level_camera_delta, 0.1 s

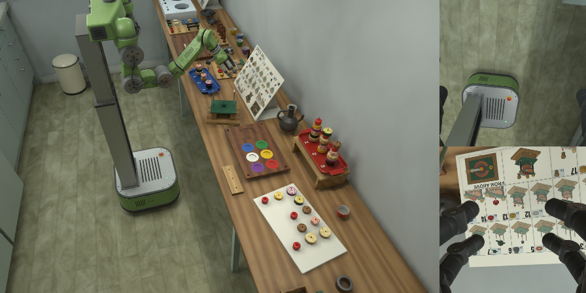R 69 1020 1628, 57 82 5, -10 1 99, 59, tips 18 -38 146, 18 37 147, -18 37 146, -18 -37 146. L -683 1134 2372, 0 100 0, 93 0 37, 126, tips 18 74 147, 18 -74 147, -18 -74 147, -18 74 147. Base. Camera 2141, 0 71 70, 100 0 0

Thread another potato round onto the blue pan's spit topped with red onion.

R501501498500500500501t500500500i500500500m500500500r500500500 L501499499500500500500 B503449501
